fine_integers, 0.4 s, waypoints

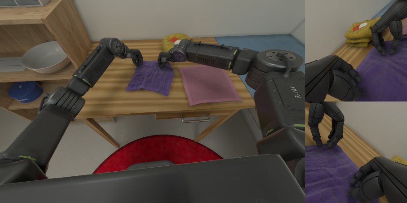R 656 -106 798, 4 22 -98, 96 27 10, 6, tips 13 30 104, 17 49 105, 3 48 105, -11 49 102, -24 50 92. L 671 13 811, -5 -27 -96, -83 54 -10, 10, tips 13 -28 104, 17 -50 105, 3 -50 106, -11 -51 102, -23 -53 92. Base. Head -6 57. Camera 124 -7 1264, 53 -5 -84, -10 -100 0
65605,-10596,79786,-18142,-24231,-3026,646,1301,2954,10429,1732,4874,10542,334,4847,10519,-1056,4914,10187,-2358,5036,9169,67097,1267,81106,13885,-26032,3155,982,1271,-2791,10427,1750,-5037,10525,320,-5031,10554,-1085,-5135,10207,-2312,-5287,9173,0,0,0,-996,9997

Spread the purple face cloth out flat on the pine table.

65601,-10595,79781,-18144,-24236,-3017,669,1227,3008,10467,1758,4817,10591,333,4867,10563,-1058,4905,10188,-2361,5008,9171,68373,254,80458,13911,-26083,3220,1013,1259,-2797,10428,1748,-5015,10526,323,-5024,10556,-1082,-5102,10215,-2307,-5291,9172,-22,1,0,-1004,9977
